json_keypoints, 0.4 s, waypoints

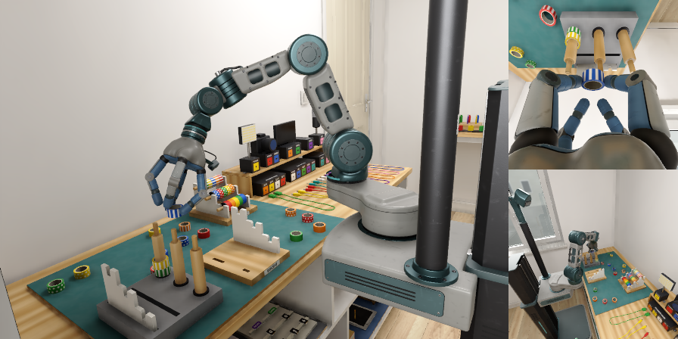R 462 332 1023, -1 58 -81, -71 57 41, 41, tips 0 -37 157, 36 0 157, 0 24 153, -23 0 153. Base. Camera -181 799 1294, 61 -75 -26, -78 -62 -7
{"arm": {"points": [463.0, 262.2, 1121.0, 484.1, 314.2, 1010.5, 440.6, 349.4, 1035.9], "thumb": [0.0, -36.8, 156.7], "index": [36.5, 0.0, 156.9], "middle": [0.0, 23.6, 153.3], "ring": [-22.6, 0.0, 153.5]}, "base": [0.0, 0.0, 0.000]}

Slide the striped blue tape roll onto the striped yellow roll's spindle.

{"arm": {"points": [514.8, 284.7, 1114.4, 530.8, 341.9, 1007.6, 497.5, 368.1, 1026.9], "thumb": [0.0, -30.4, 155.0], "index": [25.2, 0.0, 153.7], "middle": [0.0, 23.1, 153.7], "ring": [-22.0, 0.0, 152.8]}, "base": [-0.1, 0.0, 0.000]}
